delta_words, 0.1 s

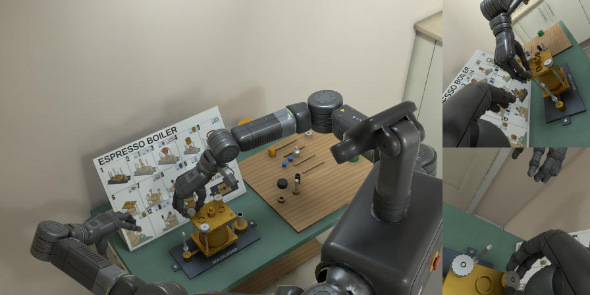R -148 1126 1012, -3 100 -1, -94 -3 -33, 16, tips 13 32 124, 24 63 125, 7 62 125, -9 40 59, -21 39 53. L -319 1072 857, 19 96 21, -61 28 -74, 96, tips 15 12 123, 21 -106 124, 4 -106 125, -13 -107 122, -28 -104 102. Base. Camera 1281, -4 66 75, 100 6 0

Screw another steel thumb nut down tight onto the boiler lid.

R near 1 cw 21 close 15t503516495i499492498m500492497r499501498l500501498 L right 0 B500500500
